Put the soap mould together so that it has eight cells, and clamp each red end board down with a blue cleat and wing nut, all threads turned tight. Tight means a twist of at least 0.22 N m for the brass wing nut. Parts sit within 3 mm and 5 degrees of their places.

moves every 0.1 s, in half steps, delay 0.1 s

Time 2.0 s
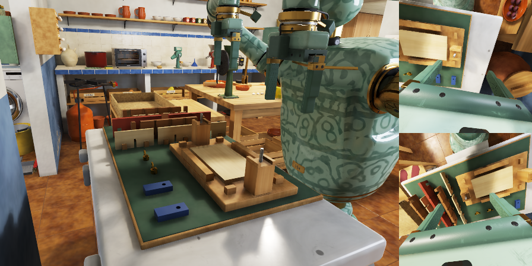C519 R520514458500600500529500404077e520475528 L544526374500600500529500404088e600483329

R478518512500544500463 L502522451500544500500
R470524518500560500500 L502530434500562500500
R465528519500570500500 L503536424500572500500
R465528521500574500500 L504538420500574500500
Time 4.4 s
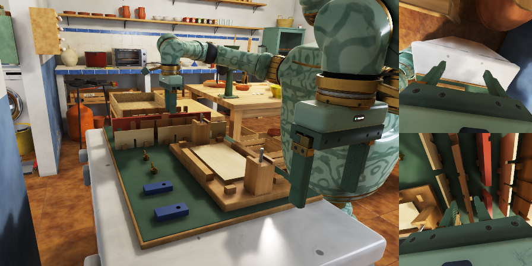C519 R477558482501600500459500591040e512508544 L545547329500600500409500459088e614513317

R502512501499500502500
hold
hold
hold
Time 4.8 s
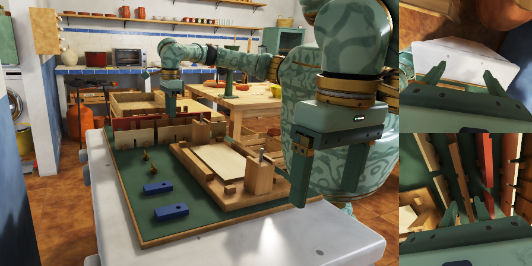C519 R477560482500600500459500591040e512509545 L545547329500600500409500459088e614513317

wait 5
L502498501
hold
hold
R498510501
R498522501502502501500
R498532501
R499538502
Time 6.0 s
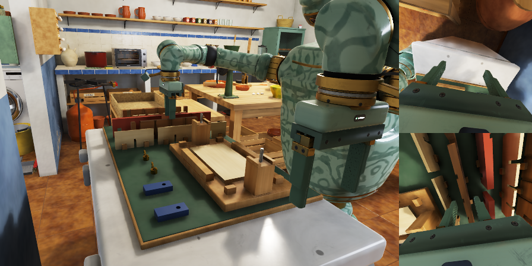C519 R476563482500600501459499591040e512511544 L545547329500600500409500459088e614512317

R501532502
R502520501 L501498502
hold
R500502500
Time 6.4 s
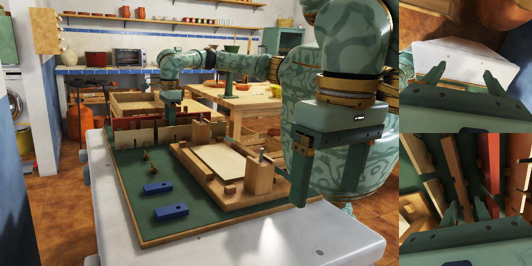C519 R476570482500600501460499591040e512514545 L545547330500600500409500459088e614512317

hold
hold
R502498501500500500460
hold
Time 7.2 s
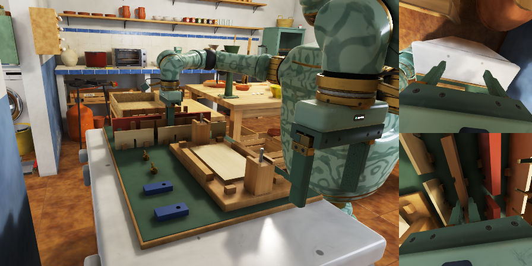C519 R476570482500600501460499591013e512514545 L545547330500600500409500459088e614512317

R502454499
R505424489500492500500
R512404472500482500500
R524406444500464500500
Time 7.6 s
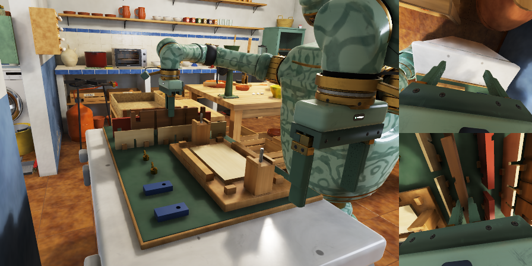C519 R477555479500600501454499589013e512506542 L545546330500600500409500459088e614512317

R535420421500448500500
R542440404500438500500
R547458395498432499500
R548474389498428499500
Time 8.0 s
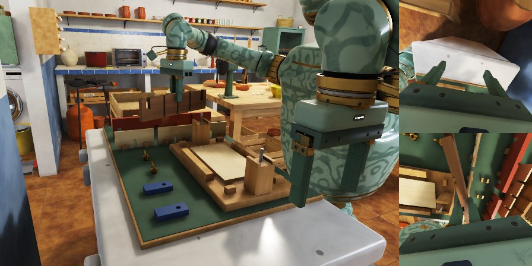C519 R486541459500600501419500558013e508496526 L545547330500600500409500459088e614512317

R548484389498428499500
R549490387498426499500
R549496387498426501500
R548504391498428501500
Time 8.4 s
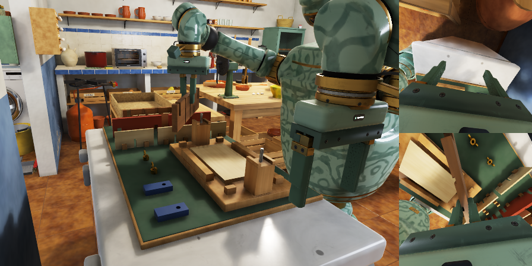C519 R496539434500600501400500506013e508492504 L545547330500600500409500459088e614512317

R546514397498432499500
R537538415498446499500
R526560439498460499500
R516566467498478499500
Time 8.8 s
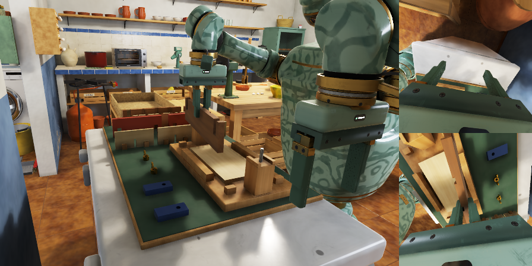C519 R504547415500600501407500463013e510495486 L545547329500600500409500459088e614512317

R506562487498492501500
R502548499
R502530501500500500500
R500514500
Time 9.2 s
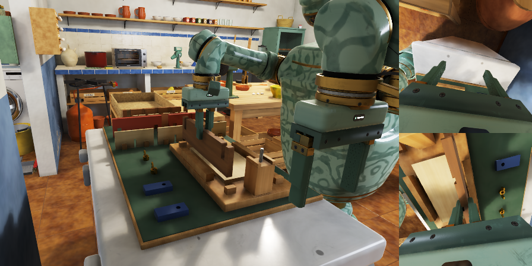C519 R505557413499600500408499460013e509501485 L545547330500600500409500459088e614512317

hold
R501498502
hold
hold
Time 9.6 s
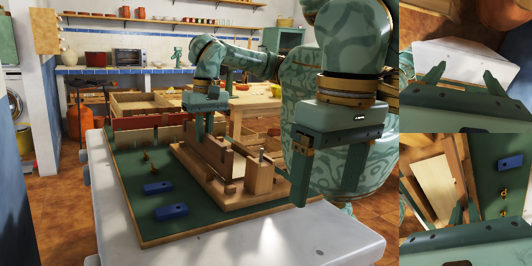C519 R505558413499600500408500460013e509502485 L545547329500600500409500459088e614512317

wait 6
R498500499502498501500
R496504499505498504500
R498508499
R502508499
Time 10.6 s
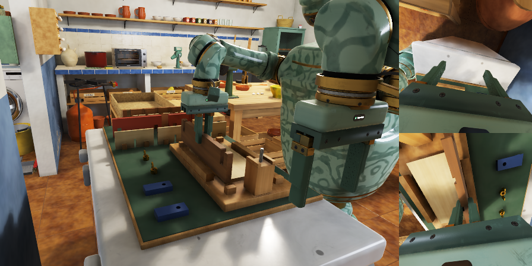C519 R504559413498600502409499459013e509502483 L545547329500600500409500459088e614512317

R502508499502500501500
R503506497
R503506497500500500500
R502508501496500499500
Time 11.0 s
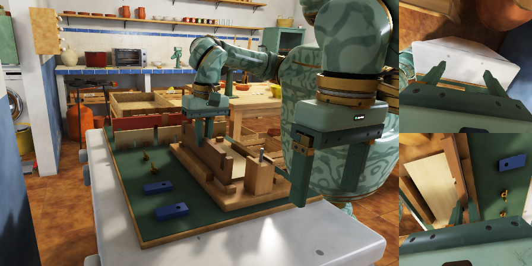C519 R505561412498600504409499459013e510503482 L545547329500600500409500459088e614512317

R501510502
R501512502496500499500
R501510502
R501506502498500499500
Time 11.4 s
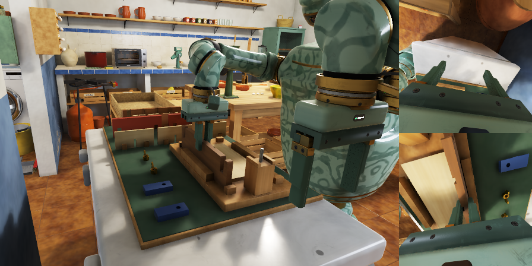C519 R505564413499600501409499459013e508505484 L545547329500600500409500459088e614512317

R499504502
R499500502
hold
hold
R501500502500500500527
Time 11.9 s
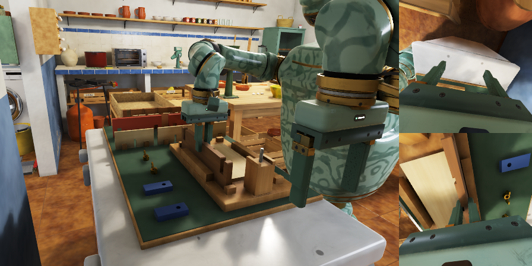C519 R505565413499600500409499459013e508506484 L545547329500600500409500459088e614512317

hold
R500500500
hold
R502488501
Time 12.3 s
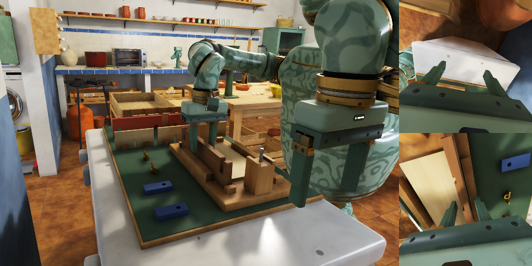C519 R505565413499600500409499459040e508506484 L545547330500600500409500459088e614512317

R502470501
R498446506500502500500
R494422513500504500500
R487420532500512500500
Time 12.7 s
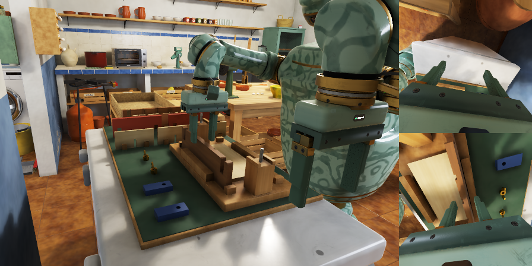C519 R504556414499600500408499460040e509502485 L545547329500600500409500459088e614512317

R477438558500524500500
R464462583500534500500
R456484602501540498500
R454496610501544498500
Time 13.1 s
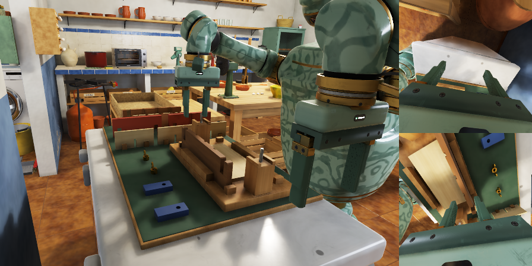C519 R497544431499600500401499483040e508494502 L545547330500600500409500459088e614512317

R454498612502546501500
R454498612502546501500
R453500614502546501500e508512596
R451502613502546501500e514514589
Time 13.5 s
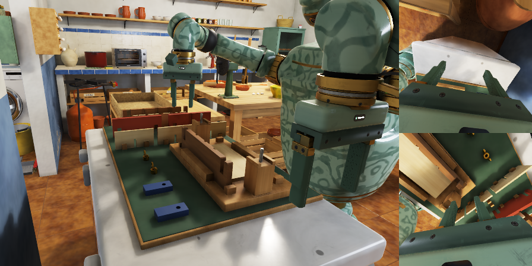C519 R488544452499600500401499514040e508495519 L545547329500600500409500459088e614512317

R451500613502546501500e518512582
R454500612502546501500
R453502614502546501500
R452502611500544500500
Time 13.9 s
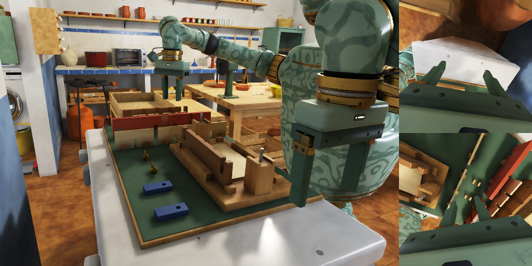C519 R478544477499600500412499548040e512498538 L545546330500600500409500459088e614512317

R452502611500546500500
R451508613502546501500
R452512611502544501500
R453518607502544501500
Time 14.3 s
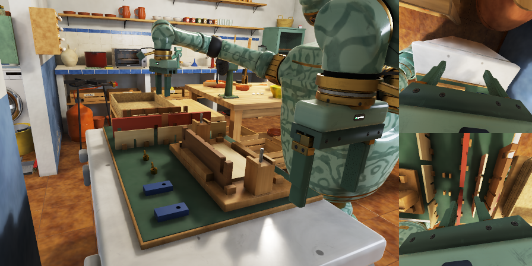C519 R467546502500600500434500575040e518501551 L545546330500600500409500459088e614512317

R457528600502542501500
R467538580502532501500
R479544552502520501500
R489542526501510502500
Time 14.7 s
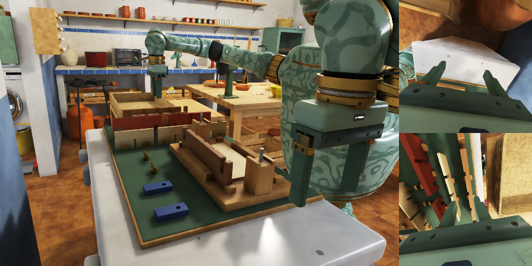C519 R459554522500600500458500591040e521506557 L545546330500600500409500459088e614512317

R495534509
R499520502
R500506500500500500500
R502500499
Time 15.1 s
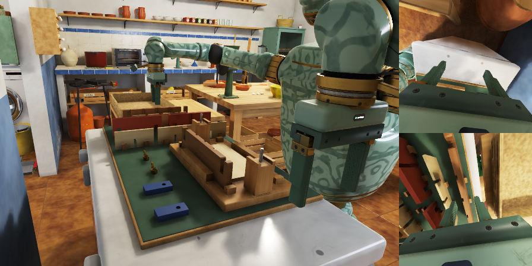C519 R458559524500600500459500591040e521508558 L545546330500600500409500459088e614512317

hold
hold
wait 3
R502510501
R502524501
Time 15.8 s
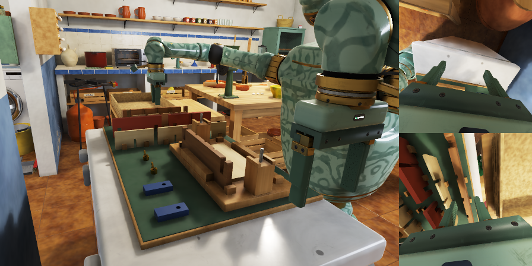C519 R458559523500600500459500591040e521509558 L545547330500600500409500459088e614512317

R502536501
R502542501
R502536501
R502522501
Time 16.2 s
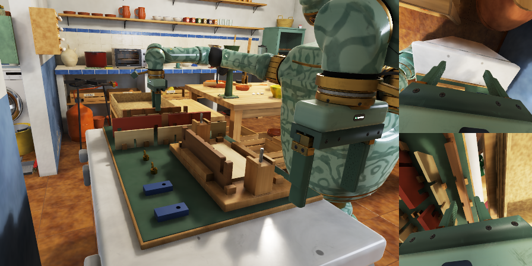C519 R458568524500600500459500591040e521512559 L545547330500600500409500459088e614512317

R502510501
hold
hold
hold
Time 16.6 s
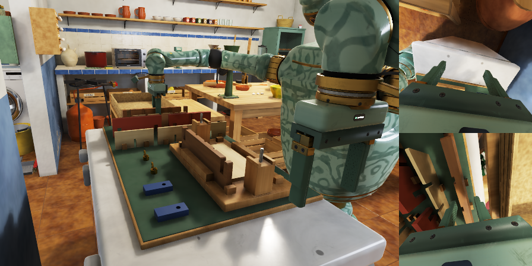C519 R458570524500600500459500591040e521513559 L545547330500600500409500459088e614512317

R500498500500502500460
hold
hold
hold
R502488501
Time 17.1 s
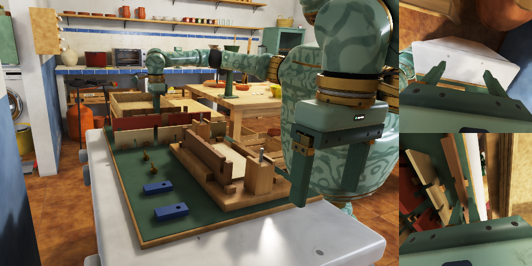C519 R458570524500600500460500592013e521513559 L545547330500600500409500459088e614512317

R502470501
R503442497
R509412490500504500500
R522398473500512500500
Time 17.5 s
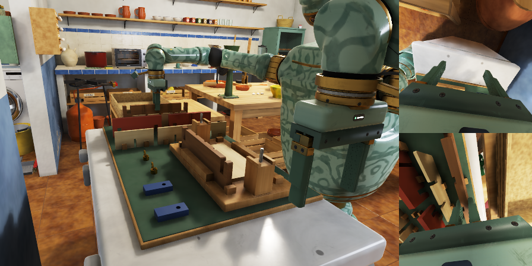C519 R459563523500600500460500592013e521510559 L545547330500600500409500459088e614512317

R539404451500522500500
R555420432500530500500
R566438421500538500500
R572456414501540498500
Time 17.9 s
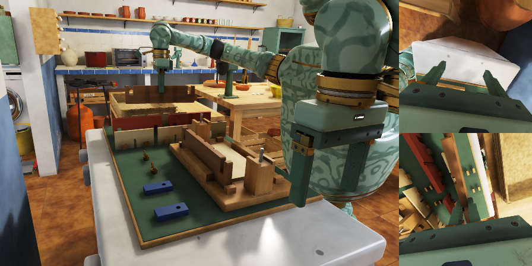C519 R466543513499600500475500597013e522503557 L545547330500600500409500459088e614512317

R576470409501542498500
R577482405499544498500e483490472
R579490404498544499500e477490462
R579494406498542499500
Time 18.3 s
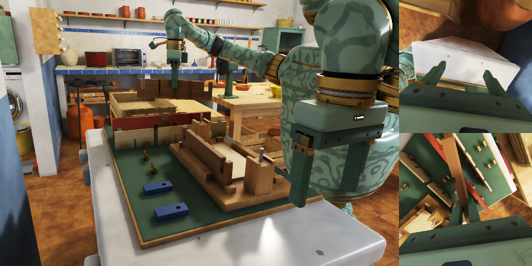C519 R484536491499600500511500599013e518499550 L545547330500600500409500459088e614512317

R579498406499544498500
R577500405499544498500
R577500403498542499500
R579500404498544499500
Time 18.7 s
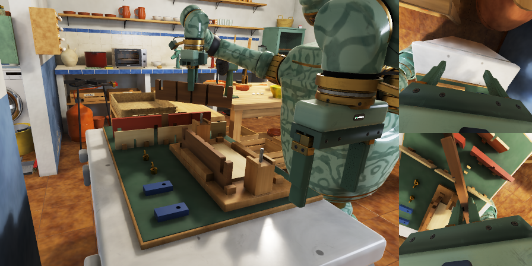C519 R500535470499600500543500590013e511499537 L545547330500600500409500459088e614512317

R581500405499544498500
R581500406499544498500
R579502406501544498500
R577510405501542498500
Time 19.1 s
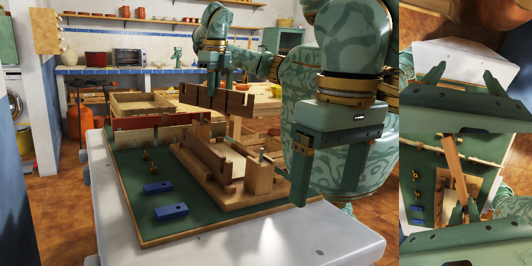C519 R515536452499600500567500574013e506500521 L545547330500600500409500459088e614512317

R576522407498542499500
R569540420498538499500
R555562437498530499500
R539572457498520499500
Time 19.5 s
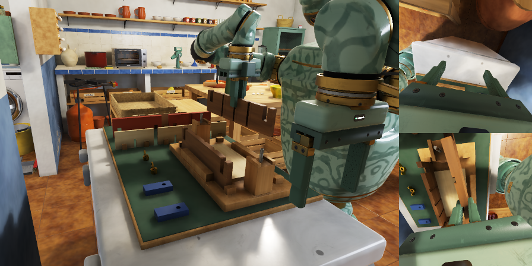C519 R532542431499600501588500547013e505508493 L545547329500600500409500459088e614512317

R521566477498510499500
R509552490499504498500
R504536499
R504520501
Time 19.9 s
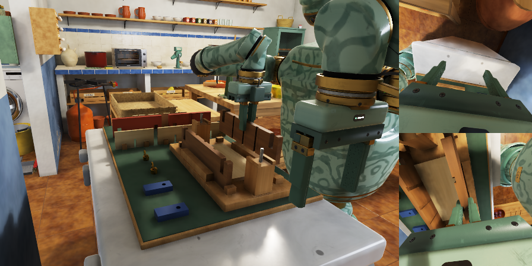C519 R535555426500600500591500541013e505515490 L545547330500600500409500459088e614512317

hold
R502500501
hold
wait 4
R500504500498500499500
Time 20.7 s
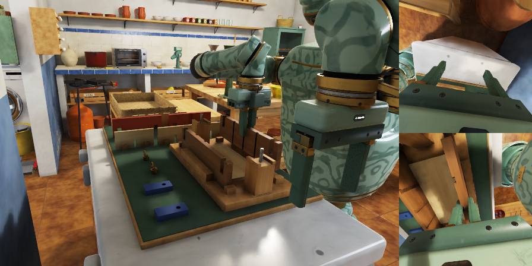C519 R536558426500600500591500541013e505518490 L545547330500600500409500459088e614512317

R499510502496500499500
R499512502496500499500
R501510502
R501508504e499518504
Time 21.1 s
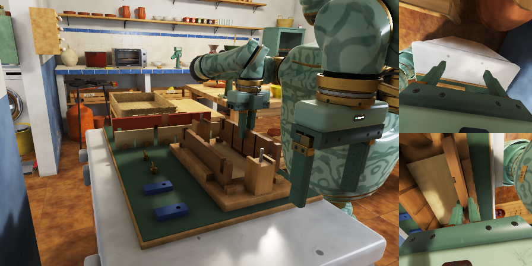C519 R535560426501600498591500541013e505520491 L545547330500600500409500459088e614512317

R501506504e498516506
R499506504e499506504
R499508504502500501500e500502500
R501512502504500501500e502502494
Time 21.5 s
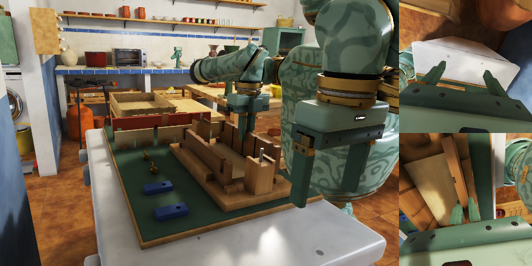C519 R535562427501600498591500541013e505523491 L545547329500600500409500459088e614512317

R502514501504500501500e502502492
R500512500504500501500
R500510500
hold
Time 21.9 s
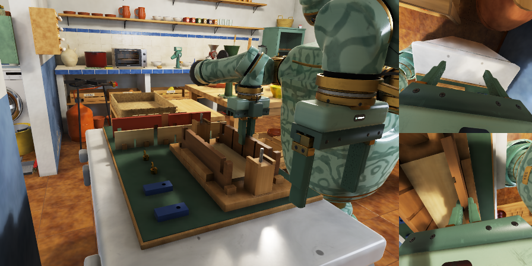C519 R535565426500600500591500540013e505523490 L545547329500600500409500459088e614512317

hold
R499504502500500500519
hold
hold
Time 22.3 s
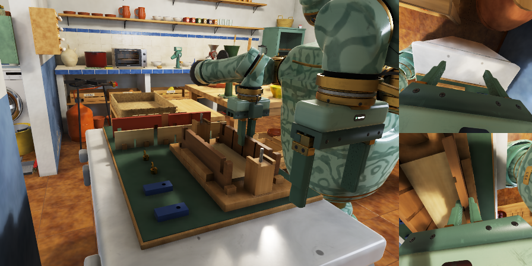C519 R535565427500600501592500540032e505524490 L545547330500600500409500459088e614512317

R502498501
R502494501
R502476501
R499454502
